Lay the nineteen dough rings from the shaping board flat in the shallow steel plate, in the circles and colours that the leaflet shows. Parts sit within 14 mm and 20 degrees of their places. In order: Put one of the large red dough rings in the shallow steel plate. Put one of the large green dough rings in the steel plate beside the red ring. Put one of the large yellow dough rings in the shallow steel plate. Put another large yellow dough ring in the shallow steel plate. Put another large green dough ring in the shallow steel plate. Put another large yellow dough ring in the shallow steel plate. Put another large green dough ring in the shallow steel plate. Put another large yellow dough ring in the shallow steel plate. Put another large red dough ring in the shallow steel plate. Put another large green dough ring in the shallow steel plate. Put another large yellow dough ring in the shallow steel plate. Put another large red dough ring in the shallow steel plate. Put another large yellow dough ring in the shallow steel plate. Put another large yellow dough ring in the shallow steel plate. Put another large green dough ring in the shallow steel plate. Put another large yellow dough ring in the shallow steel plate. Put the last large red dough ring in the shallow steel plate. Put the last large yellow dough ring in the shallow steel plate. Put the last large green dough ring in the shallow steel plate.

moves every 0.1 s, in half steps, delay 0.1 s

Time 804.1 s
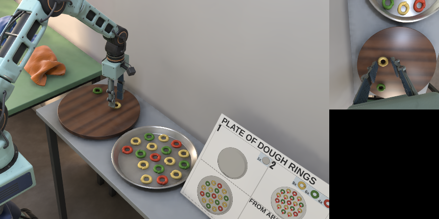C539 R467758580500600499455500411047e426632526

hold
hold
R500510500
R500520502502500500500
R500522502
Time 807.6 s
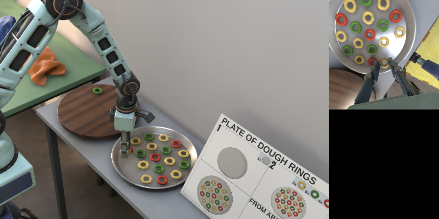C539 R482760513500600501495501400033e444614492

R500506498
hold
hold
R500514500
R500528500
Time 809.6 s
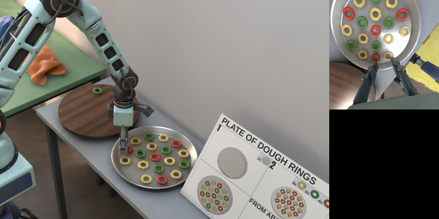C539 R479756520500600500503500400046e441612493

R461492602500488500500
R459500604500488500500
R459500604500488500500
R459500602502488500500
R461500602502488500500
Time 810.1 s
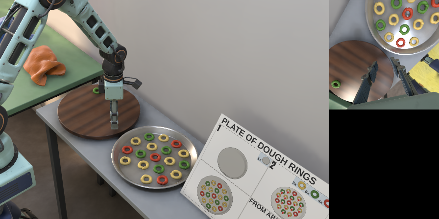C539 R467754551500600500516500401046e431616508

R459500604500488500500
R459500604500488500500
R461500602502488500500
R461500602502488500500
R459502604502488500500
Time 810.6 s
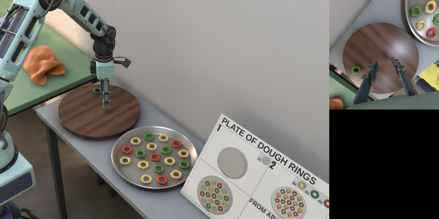C539 R457753576500600500526500404046e426623519

R459504602502488500500
R466508590502488500500
R472512574502488498500
R480516552502488500500
R488516530502492500500
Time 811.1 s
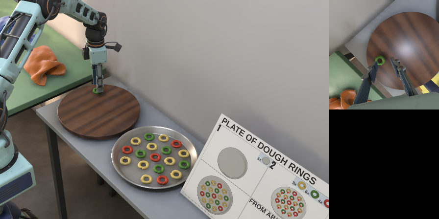C539 R447756600500600500537500407046e421637531

R496512512502496500500
R500504504
hold
hold
R498510498
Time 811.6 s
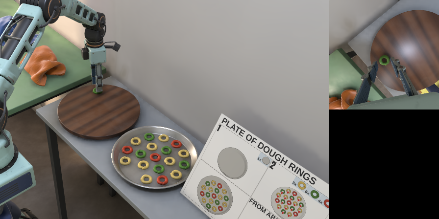C539 R446758603500600500540500408046e421640533

R498520498
R500522498
R500518500
R500512500
R500508500
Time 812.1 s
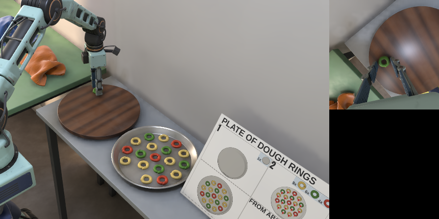C539 R446762602500600500540500408046e421642534

hold
hold
R500500500500500500485
hold
hold
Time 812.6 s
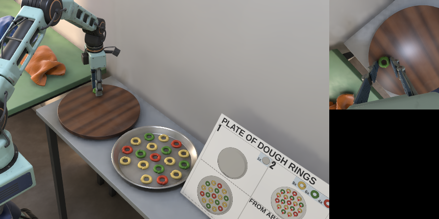C539 R446763602500600500540500408039e421643534

hold
R500498500
R500488500
R500478496
R506466482500498500500
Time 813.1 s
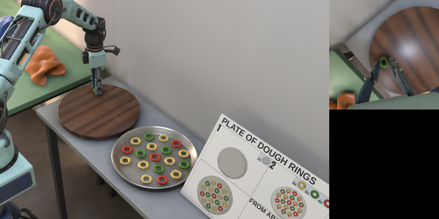C539 R446760602500600501540500408034e421641533

R516460464500496500500
R528466434500496500500
R537480408498494500500
R541492396498492500500e532446446
R541498398498494502500e534454446
